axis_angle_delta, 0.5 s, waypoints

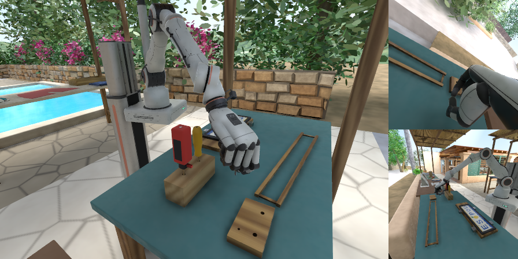R 594 -502 75, -6 -6 -100, 83 -55 -2, 0, tips 25 53 155, 26 76 157, 10 63 92, -14 58 82, -31 58 74. Base. Camera 638 -987 419, -30 87 -39, 95 32 -4

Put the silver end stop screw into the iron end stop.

position: -3.6 11.9 0.2; rotation: 0.03 0.03 1.00 20.6; thumb: 0.0 0.4 -0.1; index: 0.0 -0.4 -0.2; middle: 0.0 0.0 0.0; ring: 0.0 0.2 -0.1; little: 0.1 -0.1 0.1
base: 0.0 0.0 0.0
